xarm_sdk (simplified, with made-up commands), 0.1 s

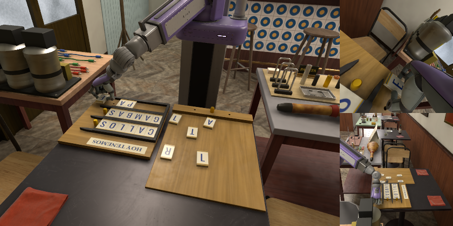R 501 -339 31, -1 0 -100, 8 -100 0, 14, tips 17 24 105, 17 73 106, 7 33 76, -8 29 69, -17 31 61. Base. Camera 1223 161 545, -80 -21 -57, -28 96 3
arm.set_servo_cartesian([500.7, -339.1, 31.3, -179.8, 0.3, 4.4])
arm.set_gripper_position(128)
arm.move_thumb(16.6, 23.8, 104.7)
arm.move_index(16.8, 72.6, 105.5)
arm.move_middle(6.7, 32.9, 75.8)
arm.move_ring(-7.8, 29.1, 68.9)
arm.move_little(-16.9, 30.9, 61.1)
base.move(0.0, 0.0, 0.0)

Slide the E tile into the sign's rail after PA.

arm.set_servo_cartesian([499.9, -338.7, 22.8, -180.1, -0.3, 4.4])
arm.set_gripper_position(0)
arm.move_thumb(16.8, 26.8, 103.9)
arm.move_index(17.2, 69.2, 104.6)
arm.move_middle(6.7, 32.9, 75.6)
arm.move_ring(-8.1, 28.9, 68.2)
arm.move_little(-16.4, 31.0, 61.8)
base.move(0.0, -0.2, 0.0)
